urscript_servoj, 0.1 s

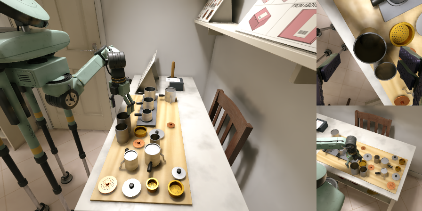R joints -80 110 61 132 -124 -96 49, 522 30 150, 0 0 -100, 95 -32 0, 99. Torso joints 557. Base. Camera 809 -614 584, -13 85 -52, 99 17 3
servoj([-1.3900, 1.9243, 1.0620, 2.3010, -2.1688, -1.6824, 0.8553])
rq_move(44)
set_torso([0.557])
set_base([0.000, 0.000, 0.0000])

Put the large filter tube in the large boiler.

servoj([-1.3891, 1.9157, 1.0759, 2.3085, -2.1562, -1.6767, 0.8546])
set_base([0.000, 0.000, -0.0001])
